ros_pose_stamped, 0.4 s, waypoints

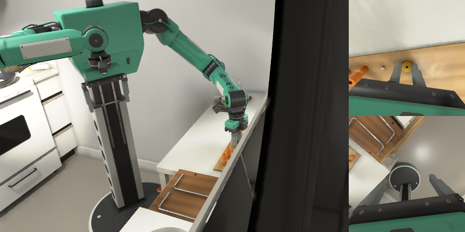R 485 -125 370, 0 0 -100, 0 -100 0, 110. L 483 393 24, -1 0 -100, -28 96 1, 25. Base. Camera 1375 -326 724, -81 39 -43, 48 87 -11
right_pose: {position: {x: 0.4848, y: -0.1254, z: 0.3702}, orientation: {x: 1.000, y: 0.000, z: -0.001, w: 0.000}}
right_gripper: {position: 0.1100}
left_pose: {position: {x: 0.4830, y: 0.3931, z: 0.0239}, orientation: {x: 0.143, y: -0.990, z: -0.003, w: 0.003}}
left_gripper: {position: 0.0253}
base: {forward: 0.0000, left: 0.0000, turn_left: 0.000}

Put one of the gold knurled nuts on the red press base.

right_pose: {position: {x: 0.4846, y: -0.1255, z: 0.3700}, orientation: {x: 1.000, y: 0.000, z: -0.001, w: 0.000}}
left_pose: {position: {x: 0.4833, y: 0.3935, z: 0.0593}, orientation: {x: 0.143, y: -0.990, z: -0.003, w: 0.003}}
left_gripper: {position: 0.0000}
base: {forward: -0.0001, left: 0.0000, turn_left: 0.000}
